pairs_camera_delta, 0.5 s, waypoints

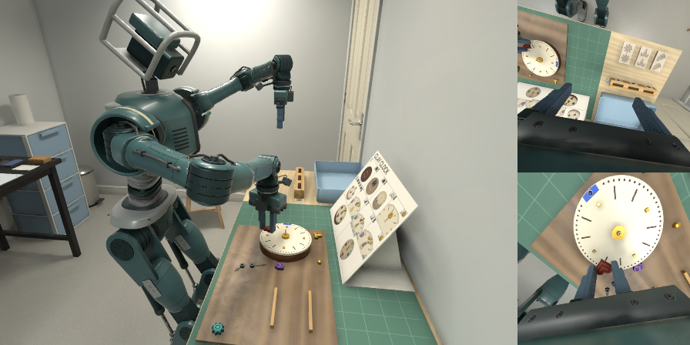R 28 173 942, 1 93 38, 82 21 -53, 27. L 85 -197 1141, 0 92 39, 13 -38 91, 110. Base. Camera 1420, -1 -92 -39

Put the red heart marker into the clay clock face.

R: position x=+66 y=-14 z=+67 rotation rx=+0.0 ry=-22.0 rz=-9.3 grip=-10 | L: position x=+0 y=+0 z=+0 | base forward=+0 left=+0 turn_left=+0.0
